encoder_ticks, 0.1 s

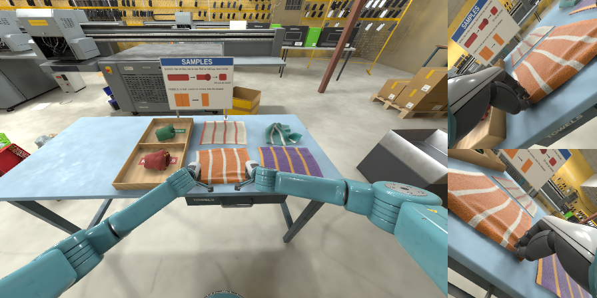R joints 66 31 -89 96 14 -65 83, 559 -111 838, 18 1 -98, 98 2 18, 0, tips 15 38 125, 22 50 126, 5 50 125. L joints 38 23 -52 98 0 -71 56, 551 115 839, 18 0 -98, -98 -2 -18, 0, tips 16 -35 125, 21 -51 126, 5 -49 124. Torso joints 322. Base. Head 0 42. Camera 147 0 1384, 74 0 -67, 0 -100 0
2796,2398,1035,3139,2202,1311,2989,0,15,38,125,22,50,126,5,50,125,2482,2305,1455,3164,2048,1235,2690,0,16,-35,125,21,-51,126,5,-49,124,322,0,0,2048,2047,2527

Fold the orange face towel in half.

2795,2417,1039,3193,2200,1274,2994,0,20,77,104,18,25,112,5,38,119,2468,2314,1456,3218,2037,1192,2695,0,20,-72,107,18,-26,113,5,-38,119,322,0,0,2048,2048,2526
